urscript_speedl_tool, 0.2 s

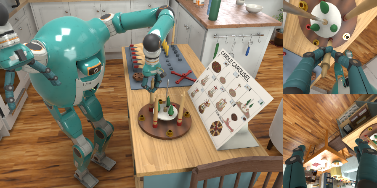R -320 389 529, 28 94 -20, 58 0 82, 126, tips 0 -75 146, 12 74 147, -12 74 147. L 52 577 815, 3 100 6, -80 6 -60, 0, tips 0 9 144, 12 0 144, -12 -12 146. Base. Camera 728, 0 60 80, 100 -1 0

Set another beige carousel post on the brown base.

speedl(in_tool([0.000, 0.000, 0.000, 0.00, 0.00, 0.00]), a=5) # right
rq_move(0) # right
set_thumb([0.000, 0.000, 0.000]) # right
set_index([0.000, 0.000, 0.000]) # right
set_middle([0.000, 0.000, 0.000]) # right
speedl(in_tool([0.001, 0.002, 0.016, 0.02, 0.00, 0.00]), a=5) # left
rq_move(255) # left
set_thumb([0.000, 0.000, 0.000]) # left
set_index([0.000, 0.000, 0.000]) # left
set_middle([0.000, -0.005, 0.010]) # left
set_base([0.000, 0.000, 0.00])
